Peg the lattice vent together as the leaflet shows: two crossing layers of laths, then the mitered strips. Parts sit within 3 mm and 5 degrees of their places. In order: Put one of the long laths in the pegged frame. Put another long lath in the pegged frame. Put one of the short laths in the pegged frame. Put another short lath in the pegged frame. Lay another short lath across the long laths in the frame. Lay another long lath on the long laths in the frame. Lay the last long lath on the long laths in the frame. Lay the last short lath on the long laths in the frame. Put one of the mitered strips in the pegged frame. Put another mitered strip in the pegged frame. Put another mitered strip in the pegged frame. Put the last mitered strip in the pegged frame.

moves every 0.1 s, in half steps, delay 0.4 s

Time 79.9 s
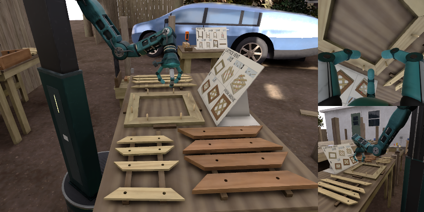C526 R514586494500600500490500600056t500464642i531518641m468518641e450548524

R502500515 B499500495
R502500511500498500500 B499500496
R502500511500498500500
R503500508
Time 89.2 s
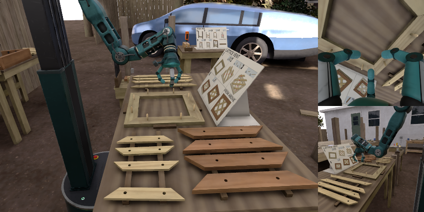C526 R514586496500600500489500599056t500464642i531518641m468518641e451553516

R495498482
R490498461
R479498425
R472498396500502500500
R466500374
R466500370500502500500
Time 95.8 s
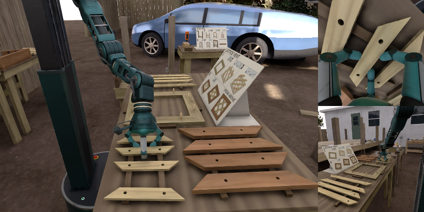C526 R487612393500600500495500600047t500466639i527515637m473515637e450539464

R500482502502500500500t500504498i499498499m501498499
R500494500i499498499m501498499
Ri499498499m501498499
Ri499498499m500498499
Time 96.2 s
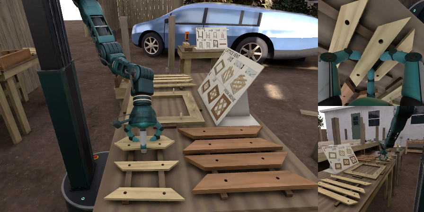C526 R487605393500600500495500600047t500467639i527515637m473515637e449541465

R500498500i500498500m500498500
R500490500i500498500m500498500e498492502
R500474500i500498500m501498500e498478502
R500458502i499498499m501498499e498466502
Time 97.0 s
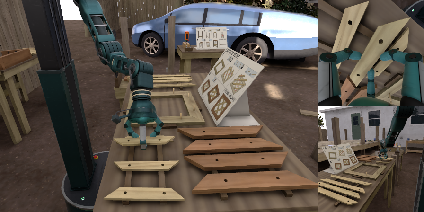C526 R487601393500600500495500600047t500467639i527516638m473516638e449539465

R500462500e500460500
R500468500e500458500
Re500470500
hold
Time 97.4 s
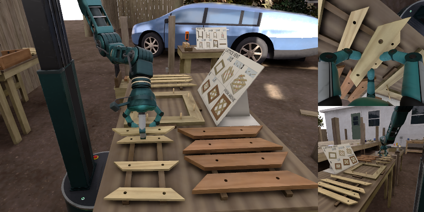C526 R487591394500600500495500600047t500466639i526515637m474515637e449530466

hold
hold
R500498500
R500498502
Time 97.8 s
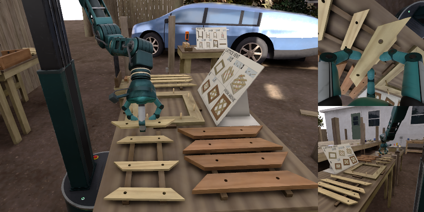C526 R487585393500600500495500600046t500466639i526515637m474515637e449522465

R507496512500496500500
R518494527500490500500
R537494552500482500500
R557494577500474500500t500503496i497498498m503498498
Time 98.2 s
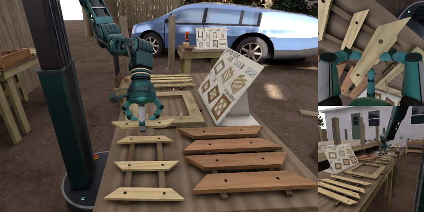C526 R487585393500600501495499600046t500466639i526515637m474515637e449522465

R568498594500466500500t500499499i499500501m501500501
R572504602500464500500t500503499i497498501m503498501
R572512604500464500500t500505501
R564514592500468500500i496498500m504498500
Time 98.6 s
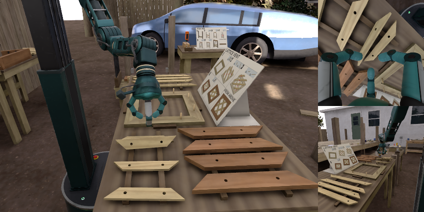C526 R492584401500600500486500599041t500469638i524514636m476514636e449526469

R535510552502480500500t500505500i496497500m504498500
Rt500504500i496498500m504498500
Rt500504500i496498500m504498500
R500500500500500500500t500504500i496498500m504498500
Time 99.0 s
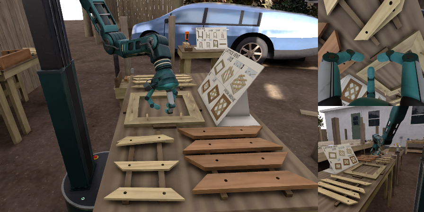C526 R507585422500600500461500592034t500473637i521512636m479512636e451532482

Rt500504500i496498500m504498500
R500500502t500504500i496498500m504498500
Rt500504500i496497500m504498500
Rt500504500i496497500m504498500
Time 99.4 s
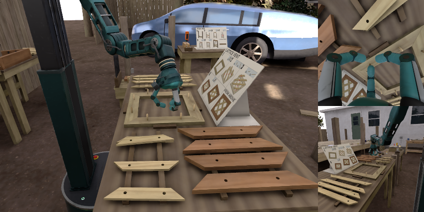C526 R509586426500600500456500590024t500479637i517510636m483510636e452534485

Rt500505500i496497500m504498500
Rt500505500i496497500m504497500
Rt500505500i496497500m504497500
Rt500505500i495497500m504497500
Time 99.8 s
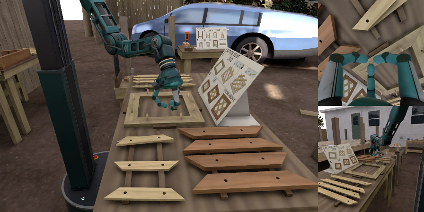C526 R510586426499600500456500590014t500483637i512507637m487507636e452534485

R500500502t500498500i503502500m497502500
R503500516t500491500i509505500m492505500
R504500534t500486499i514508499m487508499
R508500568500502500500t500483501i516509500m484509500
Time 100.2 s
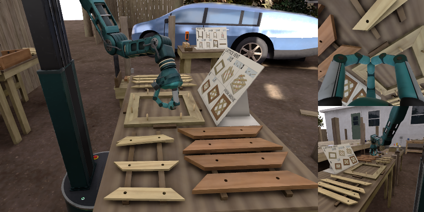C526 R509586426500600500456500590003t500489637i508504637m492505637e452534485

R510502600t500483503i517510504m483510504
R513504621500502500500t500487505i513507506m487507506
R514504627500504500500
R514504631i503502502
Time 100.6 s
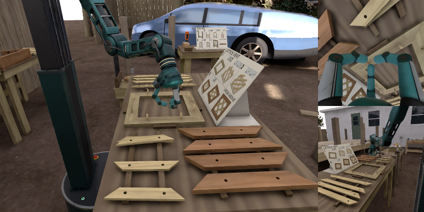C526 R510586431500600500456500590022t500480637i516509636m484510636e451535487

R514506629502504502500
R514508629502504502500
R512508630502504500500
R510508632502504500500
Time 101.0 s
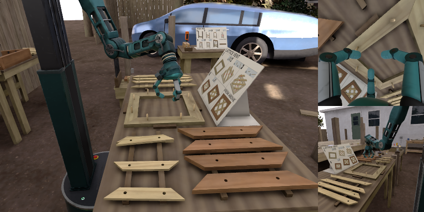C526 R513587456500600499458501591055t500464641i531518642m469518642e448541499

R508506632502504500500
R506508632500506500500
R506510630500508502500
R504510630502508502500
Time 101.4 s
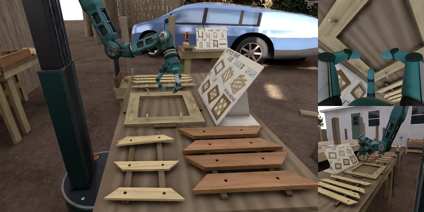C526 R515588483500600499461501592056t500464642i531518642m469518642e445544511

R500510630502508500500
R494512631502510500500
R492512629502512500500
R486514629502514502500
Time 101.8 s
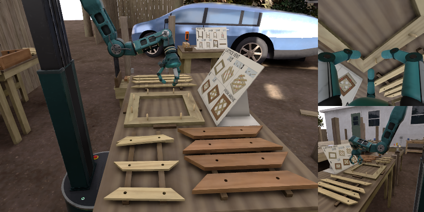C526 R516590511500600499465501594056t500464642i531518642m469518642e445544520

R482516627502516502500
R474520626502520500500
R469522622502522500500
R467522610502522500500
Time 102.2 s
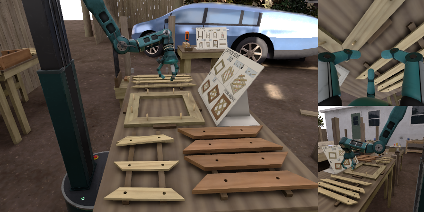C526 R515592538500600499473501596056t500464642i531518642m469518642e448542530

R470522594502518500500
R478518563502514500500
R488512535
R495508512
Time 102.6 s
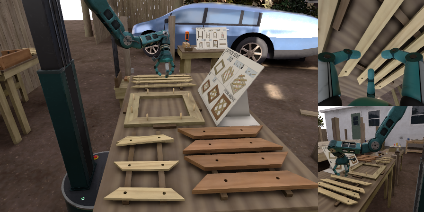C526 R509597564500600500487500599056t500464642i531518642m469518642e452537543

hold
R502502500500500502500
hold
R500500500
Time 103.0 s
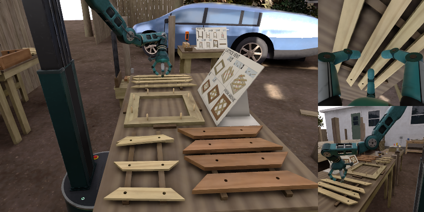C526 R505600576501600500495500600056t500464642i531518642m469518642e453533551

hold
hold
hold
R500510498
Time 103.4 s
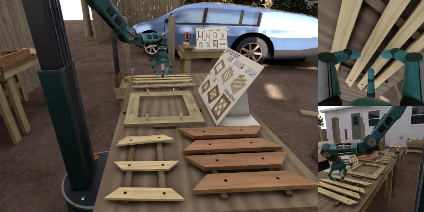C526 R505601576500600500495500600056t500464642i531518642m469518642e454532552

R500522500
R500536500
R500540500
R500532500
R500522500
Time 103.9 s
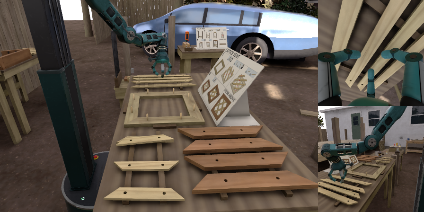C526 R504601576500600500495500600056t500464642i531518642m469518642e454532552

R500516500
R500514498
R500510496
R502506492t500502497i498499496m502499496
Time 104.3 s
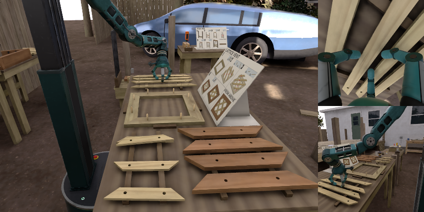C526 R504609576499600500495500600056t500464642i531518642m469518642e456530553

Rt500503498i498499500m501499500
R500504496t500504498i495497499m505497499
Rt500504498i495497499m505497499
hold
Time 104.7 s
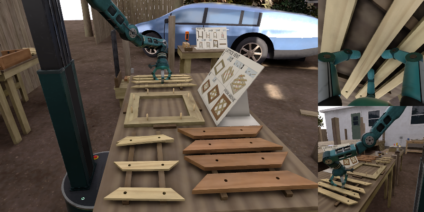C526 R504611575500600500495500600056t500464642i531518642m469518642e457529554

Rt500503499i497498499
Ri498499499m502499499
Rt500504498
hold
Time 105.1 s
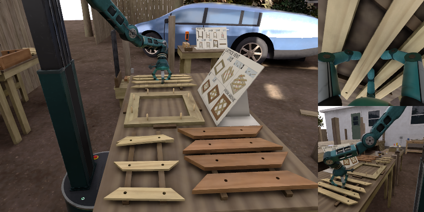C526 R504612574500600500495500600050t500467640i528516641m471517641e457529553

hold
R500496500
R500490500
R500476498
R502464494500498498500
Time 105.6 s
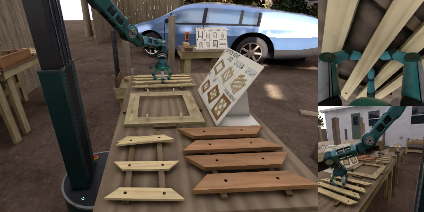C526 R504612574500600500495500600048t500467639i527516640m472516640e457529553

R502454472500490500500
R503450448500482500500i499498499m501498499
R503456414500470500500i499498499m501498499
R505466385500462500500i499498499m501498499
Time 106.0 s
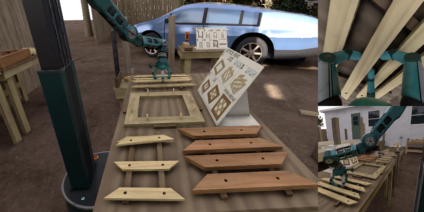C526 R505610574500600500495500600048t500467639i527516640m472516640e456530552

R506474369500458500500
R508480367500458500500
R508484369498460500500
R508488371498464500500
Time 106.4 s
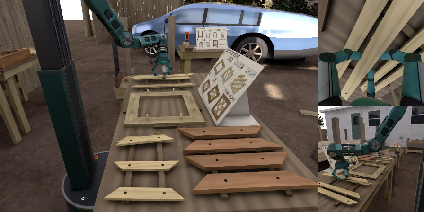C526 R505600565500600500483500598048t500467639i527516640m472516640e449538543

R508492369498468498500
R508496367498472498500
R508500369498476498500
R508504369500478500500
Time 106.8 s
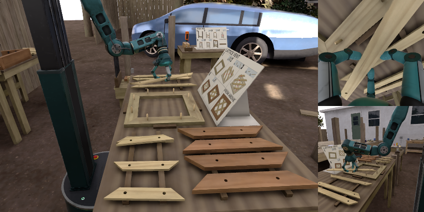C526 R507596537500600501455499589048t500467639i527516640m472516640e439546528

R508508369500482500500
R508512371498484498500
R507516385498488498500
R506518401498490500500
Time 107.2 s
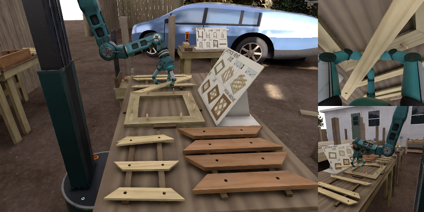C526 R509595510500600500437500578048t500467639i527516640m472516640e433548519

R504516436
R502512466
R501508490
R500504498500500498500
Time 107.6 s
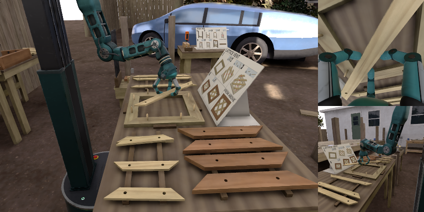C526 R510597484500600501428499570048t500467639i527516640m472516640e435547512

R500502502
hold
hold
hold
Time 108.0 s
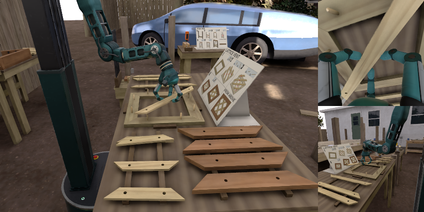C526 R511600474499600500427499568048t500467639i527516640m472516640e437547509

R500502500
R500504500
R500508500
R500510500500500502500
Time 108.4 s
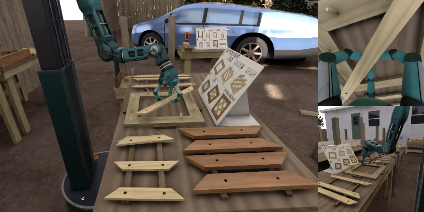C526 R511600474500600500427500568048t500467639i527516640m472516640e436547509

R500512500
R502512502
R500512502
R500510500
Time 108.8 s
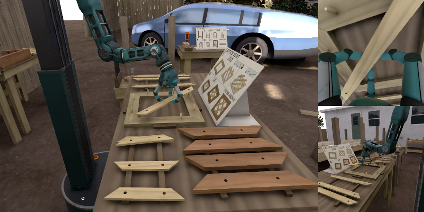C526 R511601474500600500427500568048t500467639i527516640m472516640e436547509

R498508500
R500506500
hold
hold
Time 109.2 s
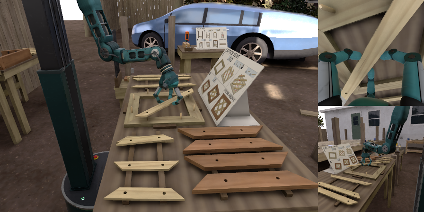C526 R511604475499600500427499568048t500467639i527516640m472516640e437547509

hold
R500502500t500505498i495497498m505497498
R500508500t500506497i494497497m506496497
R500514500
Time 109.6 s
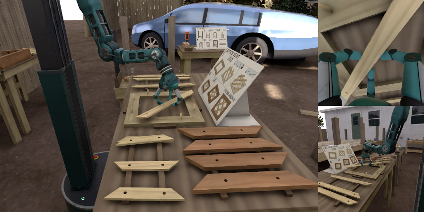C526 R511605474499600500427499568048t500467639i527516640m472516640e437547509

R500518500t500507497
R500520500
R500520500t500505498i497498498m503498498
R500512500t500502500i499499500m501499500
R500506500t500500501i501500500m500500501
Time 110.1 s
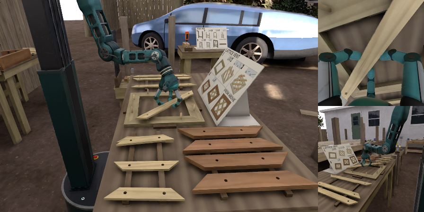C526 R511607475499600500427499568046t500467638i526515639m474515639e437546509

R500504500t500499501i502501500m499501502
R500504500t500498503i502501500m498501504
Rt500499503i503501500m498501505
Rt500496506i506503502m495503507
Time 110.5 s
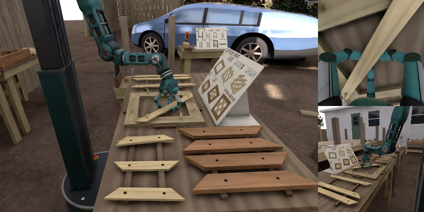C526 R511611475499600501427499568046t500466638i526515638m474515639e437546509

Rt500497504i507504506m495503505
Rt500499502i505503506m496502501
R500498500i502501504m499501498
R500490500t500500499m500500497
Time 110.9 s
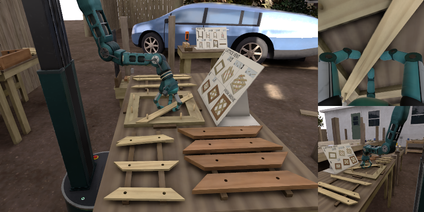C526 R511611475499600500427499568051t500464642i528516639m472516643e437546509

R500476500
R498456504
R499440514500498500500t500502497i498499497m501499497
R497442544500496500500t500504499i495497499m504498499
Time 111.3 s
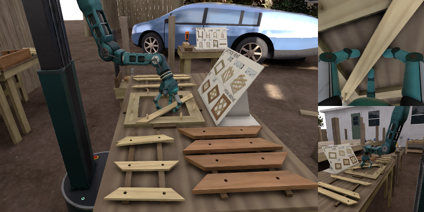C526 R511611474499600500427499568060t500462645i534520644m467519646e437546509

R495452578500496500500t500501499i498499498m501500498
R493466611500494502500t500503500i496497499m504498499
R492476629500494502500t500507498i491495496m509495496
R492484637500492500500t500500501i500500499m500500499
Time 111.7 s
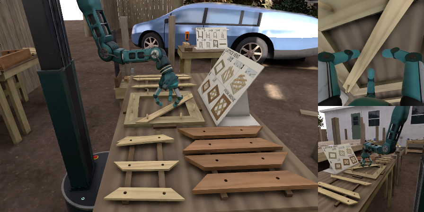C526 R511603476500600500426500568059t500462644i533519644m468519644e436547510

R492490639502492500500t500497499i503502500m496502500
R494492639502492500500
R492494637502494502500
R492498639502492502500
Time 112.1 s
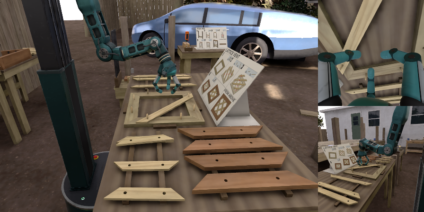C526 R510595496500600499424500565049t500466643i528516642m472516642e432548515

R494500639502492500500
R492502639502492500500
R492504639502492500500
R492508639502492502500
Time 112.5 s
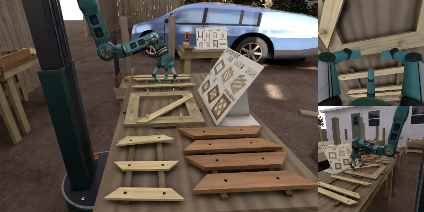C526 R508593525500600499420500560055t500464642i530518642m469518641e431548522

R492510637502494502500
R492512637502494500500
R492514635500492500500
R494518627500492500500
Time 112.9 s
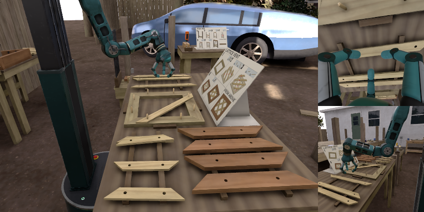C526 R506593554500600500417500556056t500464642i531518642m469518642e435546531

R495520609502494500500
R495518574502496500500
R496514540
R499510514
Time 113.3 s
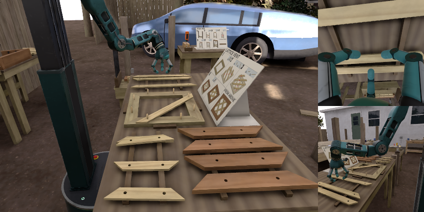C526 R504596582500600499414500552056t500464642i531518642m469518642e442540546

hold
hold
R500500500
hold
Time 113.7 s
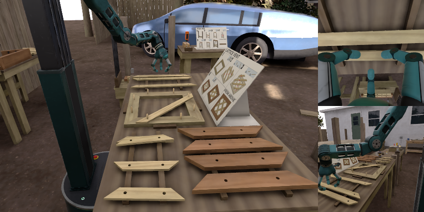C526 R503600599500600499413500549056t500464642i531518642m469518642e446533558

hold
hold
hold
R500510498
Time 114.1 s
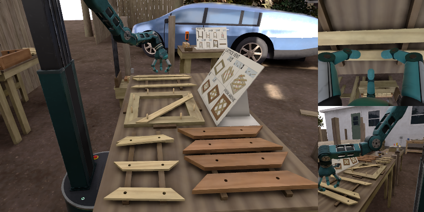C526 R503600600500600500413500549056t500464642i531518642m469518642e446533558

R502524500
R502536500
R502540502
R500534500
R500520500
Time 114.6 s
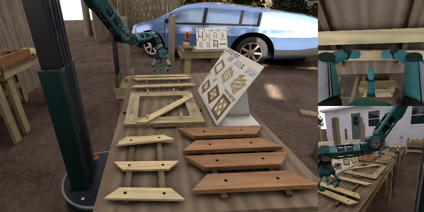C526 R503601600500600500413500549056t500464642i531518642m469518642e446532558

R500514500
R500514500
R500510504
R500506508t500502498i498499496m503499496
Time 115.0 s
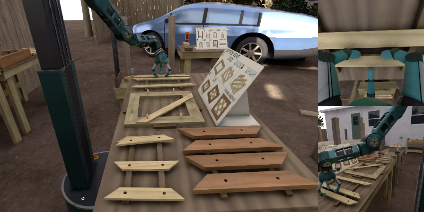C526 R503609600500600500413500549056t500464642i531518642m469518642e448530560

R500504508t500503498i499499500m502499500
R500504504t500505497i496498499m505497499
Rt500505498i496498500m505497500
Rt500504498
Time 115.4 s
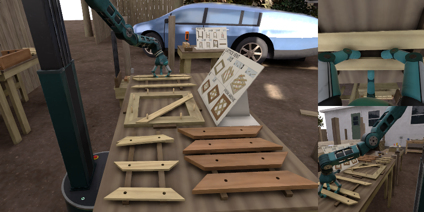C526 R503611600500600500413500549056t500464641i531518642m469518642e449529562

hold
R500500500500498500500
Rm504498498
hold
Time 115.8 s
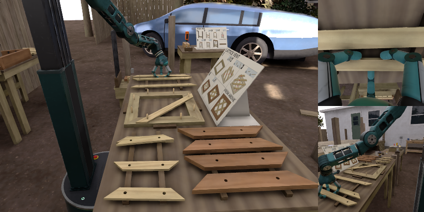C526 R503612601500600500413500549050t500467639i528516641m471517641e450527563

hold
R500496498
R500492500
R500478500
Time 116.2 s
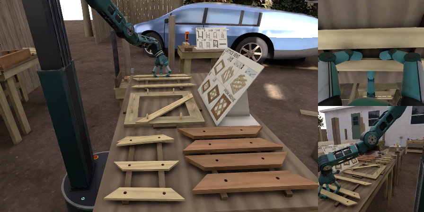C526 R503612601500600500412500548048t500468638i527516640m471517641e450527563

R500462500
R498446498
R498438500
R500448500
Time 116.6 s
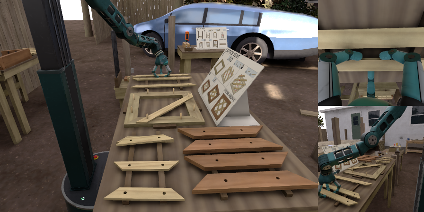C526 R503611601500600500412500548048t500469638i527516640m471517640e450528563

R500464500
R500484498
hold
hold
